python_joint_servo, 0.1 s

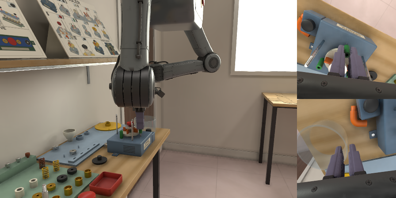R joints -31 20 -31 124 24 -88 17, 200 -165 97, 0 0 -100, 8 100 0, 15. L joints -5 21 -74 116 15 -95 74, 137 -2 103, 0 0 -100, -25 97 0, 13. Torso joints 579. Base. Camera -174 819 383, 31 -93 -19, -95 -31 -1
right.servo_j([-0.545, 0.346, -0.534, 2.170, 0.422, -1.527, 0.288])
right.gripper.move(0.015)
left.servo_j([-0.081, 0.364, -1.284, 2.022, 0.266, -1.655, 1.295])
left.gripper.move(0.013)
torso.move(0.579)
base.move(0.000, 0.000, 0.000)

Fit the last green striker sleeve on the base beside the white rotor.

right.servo_j([-0.568, 0.317, -0.510, 2.126, 0.386, -1.475, 0.216])
left.servo_j([-0.094, 0.360, -1.273, 1.985, 0.267, -1.615, 1.282])
left.gripper.move(0.000)
